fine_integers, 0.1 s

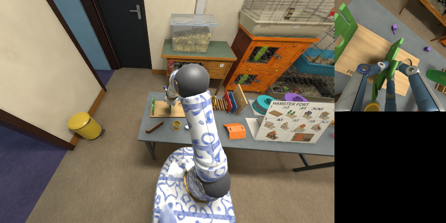R 589 167 110, 50 3 -87, 8 -100 0, 0, tips 0 -11 145, 5 4 145, -4 4 145. Base. Camera 11 156 783, 58 4 -81, 7 -100 0
58859,16708,11032,-30176,-1175,-8086,0,0,-1146,14528,475,395,14521,-441,393,14502,0,0,0

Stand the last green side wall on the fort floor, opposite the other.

58863,16673,11851,-30245,-1191,-7987,3952,0,1729,12552,-2903,-1622,11074,2851,-1611,11089,-1,3,-1
